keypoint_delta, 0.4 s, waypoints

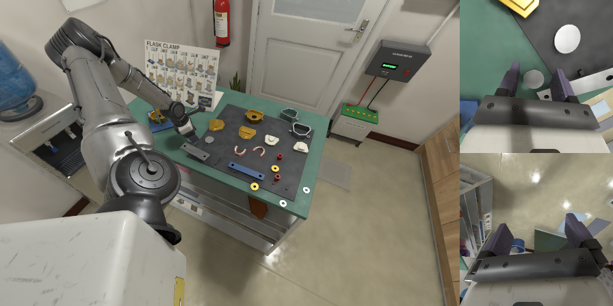R 357 376 -369, 0 100 0, 12 0 -99, 94. L -171 639 598, 32 94 11, 33 0 -94, 56. Base. Head 83 53. Camera 676, 0 80 61, 100 0 0

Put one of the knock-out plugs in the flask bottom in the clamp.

R500500500 L500511500500499500500499500 B499500500 E500500
